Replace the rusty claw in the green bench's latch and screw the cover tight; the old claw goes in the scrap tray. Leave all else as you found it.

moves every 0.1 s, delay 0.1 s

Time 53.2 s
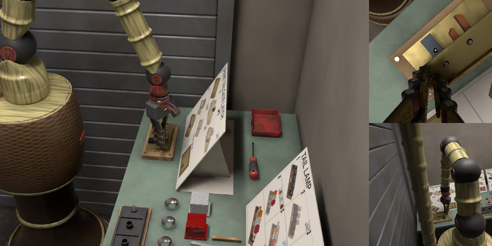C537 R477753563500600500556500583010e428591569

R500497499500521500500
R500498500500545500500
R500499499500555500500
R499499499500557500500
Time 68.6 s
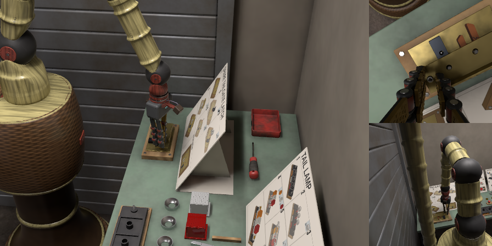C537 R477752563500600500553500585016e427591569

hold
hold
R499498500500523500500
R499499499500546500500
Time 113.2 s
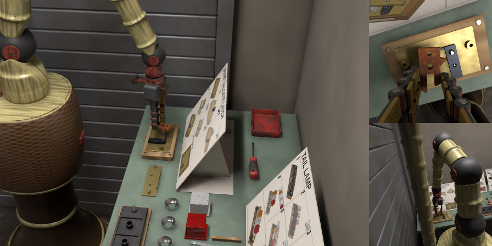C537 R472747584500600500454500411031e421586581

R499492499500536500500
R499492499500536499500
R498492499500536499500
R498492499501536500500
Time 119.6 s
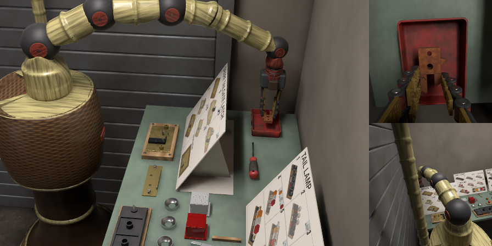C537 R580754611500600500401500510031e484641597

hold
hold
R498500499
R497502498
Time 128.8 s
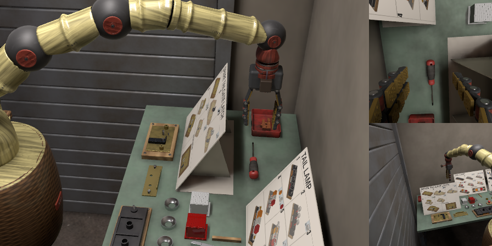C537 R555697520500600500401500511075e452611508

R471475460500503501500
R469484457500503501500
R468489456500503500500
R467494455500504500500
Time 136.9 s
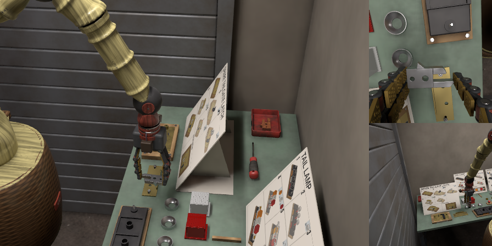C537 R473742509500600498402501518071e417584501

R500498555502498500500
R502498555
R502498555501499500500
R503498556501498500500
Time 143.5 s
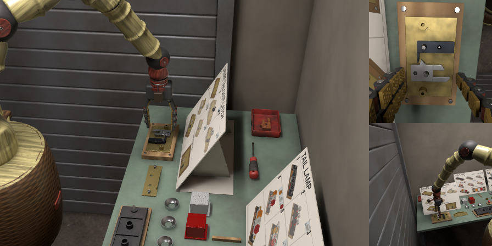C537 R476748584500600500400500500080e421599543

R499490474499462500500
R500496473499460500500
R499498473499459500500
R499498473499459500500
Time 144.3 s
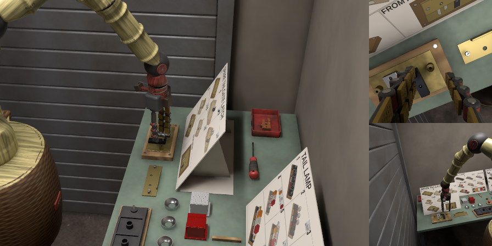C537 R476744562500600501460501409044e419592531

R500498473499459500500
R500498473499459500500
R499499473500459500500
R499499472500459500500
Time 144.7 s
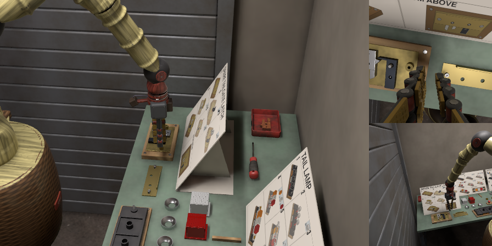C537 R476744551500600500519500402015e420590525

R499498473499459499500
R499498473499459499500
R499499473499459500500
R500499473499460500500
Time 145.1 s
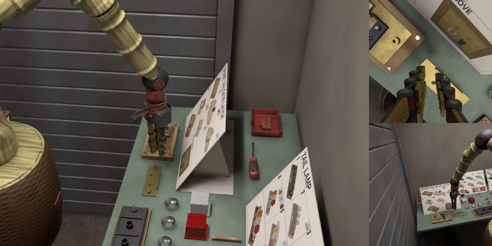C537 R477744539500600500571500430015e420588519

R499503473499460500500
R499508473500460500500
R499515479500468500500
R499520488500482499500
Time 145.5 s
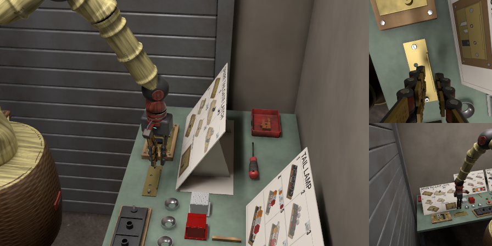C537 R477747528500600501598500480015e421589514

R499520496499493499500
R499515499
R499508500
hold
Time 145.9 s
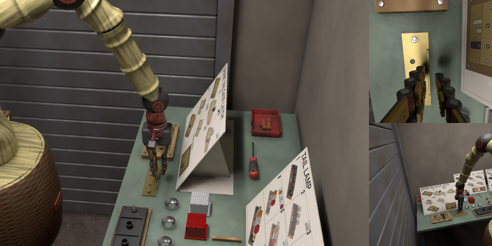C537 R477755527500600500600500491015e426594514

hold
R499498498
R499499499
hold
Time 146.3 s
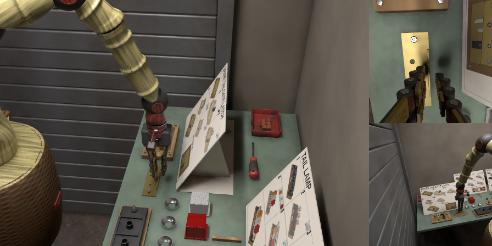C537 R477755527500600500600500490015e426594514

hold
R499499500
R499499501
R499498500
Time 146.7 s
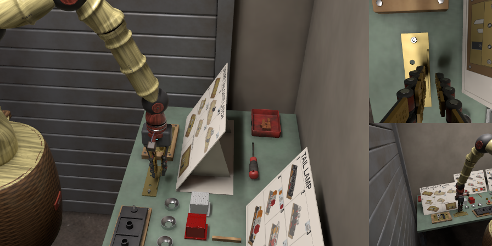C537 R477755527500600500600500490015e426595514

hold
hold
R499499499
R499501499
R498503498
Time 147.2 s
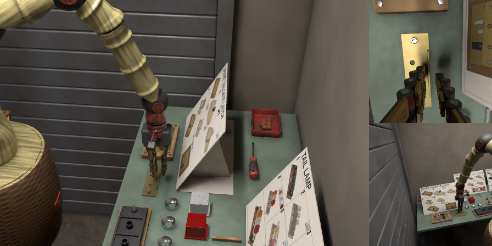C537 R477755527500600500600500490016e427595514

R498504498
R498504498
R499504498501500500500
R499504498
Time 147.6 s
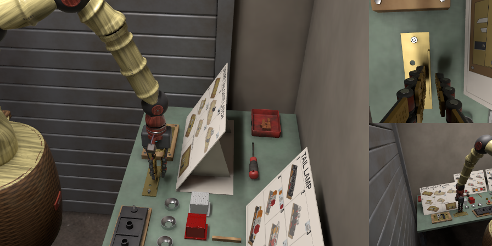C537 R476758527500600500600500490015e427596514

R499504499
R498504500
R498504500
R498504499
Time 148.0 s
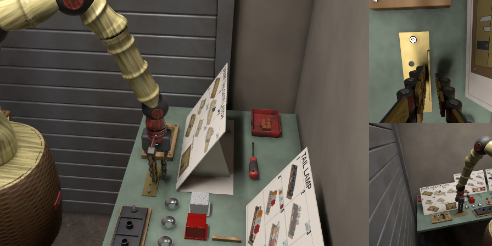C537 R476760527500600501600500490015e429598514

R499504499
R499504499
hold
hold
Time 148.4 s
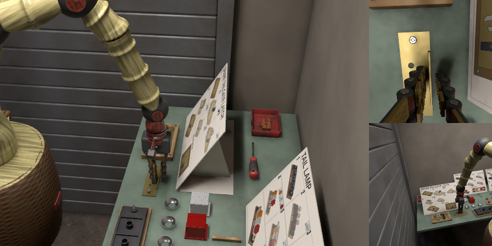C537 R476762526500600500600500490015e430600514

R499498499500500500484
hold
hold
hold
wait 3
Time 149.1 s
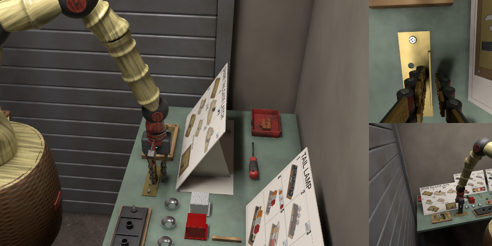C537 R476763526500600500600500490015e430600514

hold
hold
hold
hold
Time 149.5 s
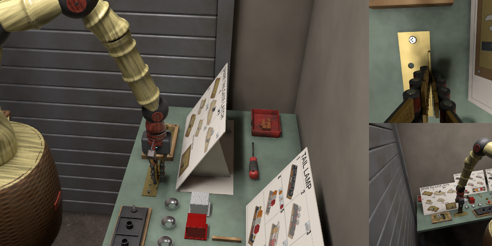C537 R476763526500600500600500490004e430600514

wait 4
R499498499
hold
hold
R499489499
R499478499
R500465500
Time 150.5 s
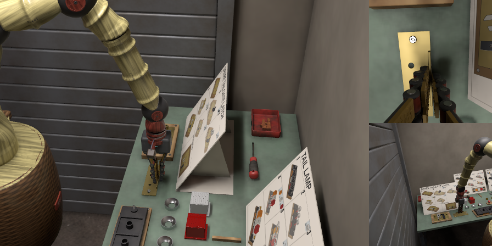C537 R476759526500600500600500490004e428597514

R500459502
R503460513
R504467526
R507478537
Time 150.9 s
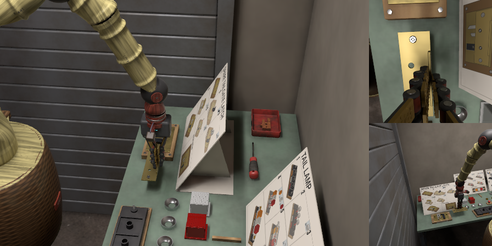C537 R477745530500600500600500490004e421589513

R507488543
R507495545
R507496545
R507497544501501500500
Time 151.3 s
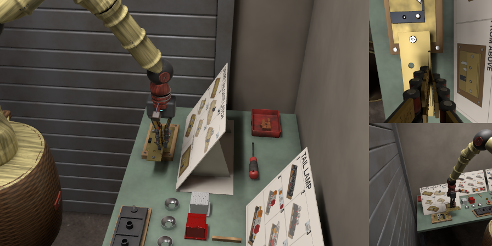C537 R480741548500600499600500490004e420589522

R507496544
R507497545
R506499544
R505505536
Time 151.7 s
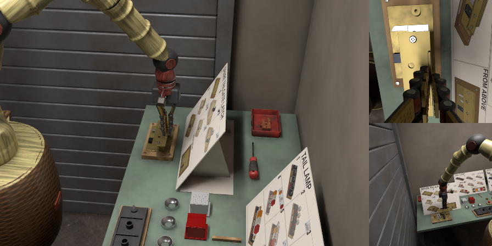C537 R483741568500600499599500490004e422593532

R503511526
R501513513
R500510503
R499505498
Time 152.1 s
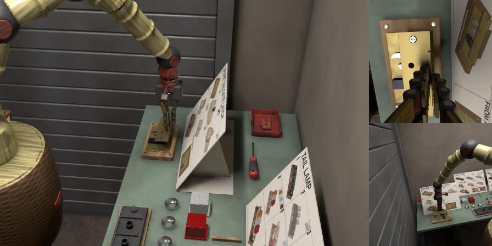C537 R485746578500600500599500490004e424599539

hold
hold
hold
hold
R499499499
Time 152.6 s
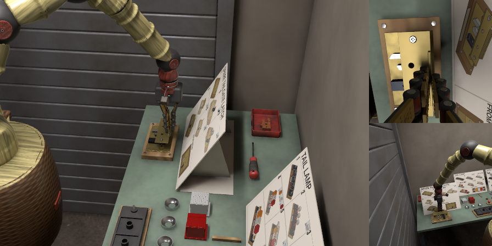C537 R485748578500600500599500490004e425600539

R499500499500499500500
R499501499
R499501499
R498502499
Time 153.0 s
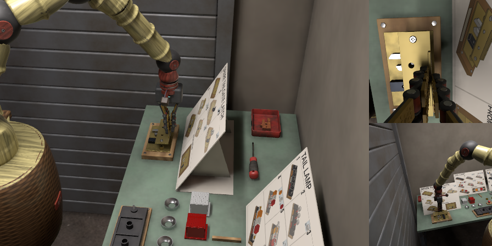C537 R485749578500600500600500490004e425601540

R498502499
R499501499
R499500499
R499500499
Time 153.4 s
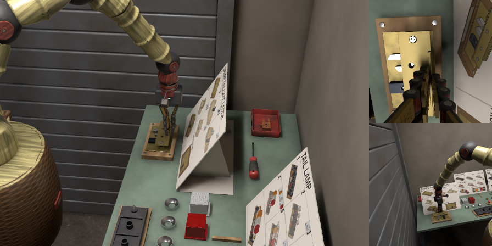C537 R484750578500600500600500490004e426602540

R499500499
R499500499
R499500499
R499500499
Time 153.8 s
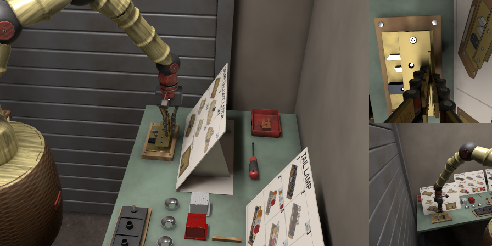C537 R484752577500600500600500490004e426602540

R499500499
R499499499
R499500499
R499500499
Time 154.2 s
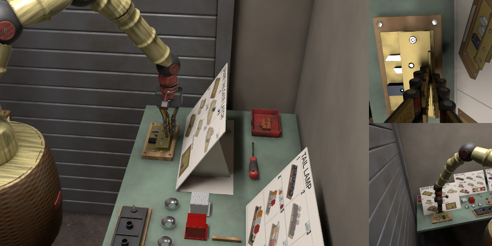C537 R485753578500600500600500490004e427603541

R499500499
R499500499
hold
R499500499
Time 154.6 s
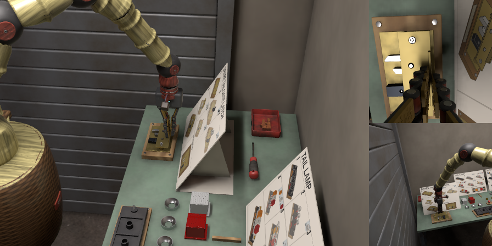C537 R485753577500600500600500490004e427604541

hold
R499498499
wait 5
R498498499500500500510
hold
hold
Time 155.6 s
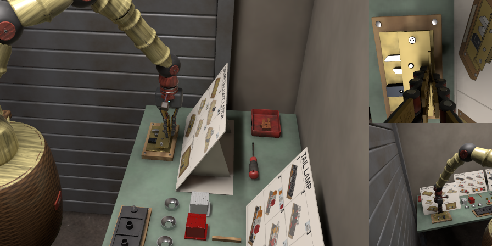C537 R484753577500600500600500490004e427603541

hold
hold
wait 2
R499492499
R499485499500498500500
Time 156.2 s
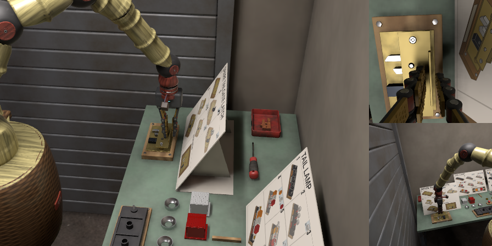C537 R484753577500600500600500490016e427603541

R498483496500486500500
R495486491500470500500
R493492489500461500500
R493496488500459500500
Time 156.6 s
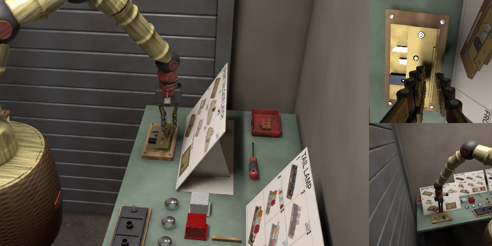C537 R484748576500600500599500512016e425600539

R493499488500459500500
R494498489500459500500
R493498489500459500500
R494498488500458500500
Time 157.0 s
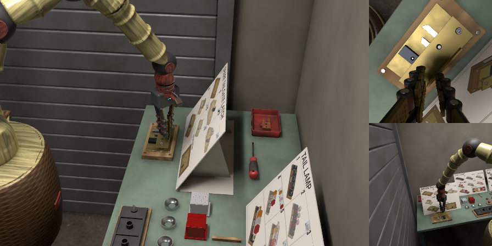C537 R481747571500600500575500566016e423597536

R493498488500458500500
R493498488500459500500
R493498489500459500500
R493499489500459500500
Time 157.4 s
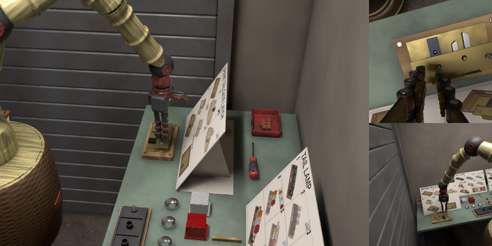C537 R479747567500600500523500597016e422596534

R495502491500469499500
R497505494500482499500
R498505497500492500500
hold
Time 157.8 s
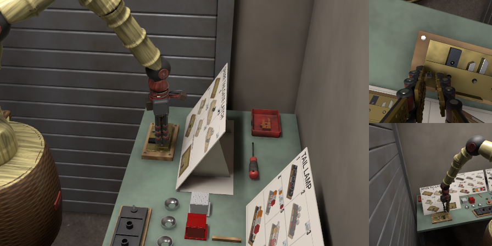C537 R477749563500600500478500598016e422595532

hold
R499497499500500500500
hold
R499500499
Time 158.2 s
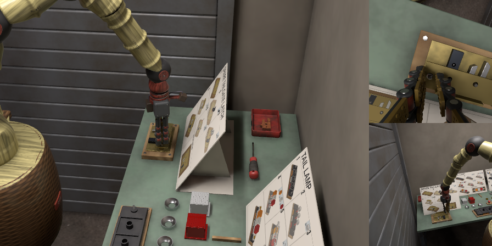C537 R477750563500600500476500597016e422596532

R499502499
R499503499
R499502499
R499502499
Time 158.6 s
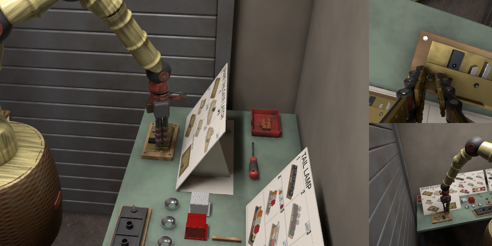C537 R477751563500600500476500597016e423597533

R499502499
R499502500
R499502500
hold
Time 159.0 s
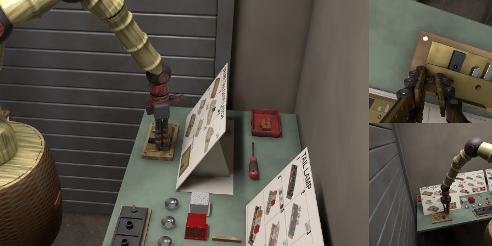C537 R477752563500600500476500597016e424597533

R499500499
R500500499
R499501499
R499501499
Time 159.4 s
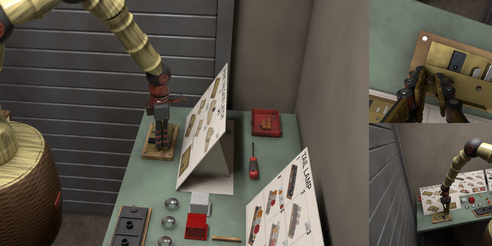C537 R477753563500600500476500597016e424598533

R499502499
R499498499
hold
hold
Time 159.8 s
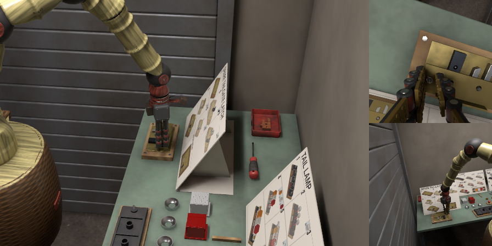C537 R477753563500600500476500597016e424598533

hold
hold
hold
R499497499500500500491
R499497499500504500500
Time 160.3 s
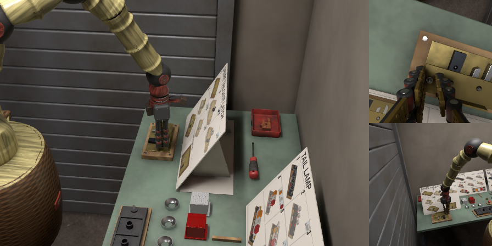C537 R477753563500600500476500597016e424598533

R499497499500523499500
R499498499500543499500
R500498499500554500500
R500498499500556500500
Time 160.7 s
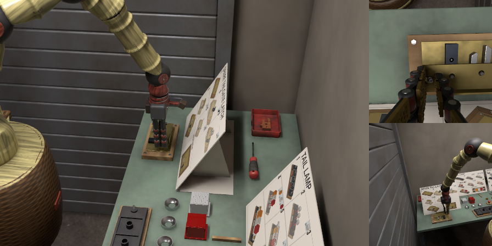C537 R477753563500600500528500596009e424598533

R500498499500556500500
R500498499500556500500
R500498499500556500500
R500498499500556499500
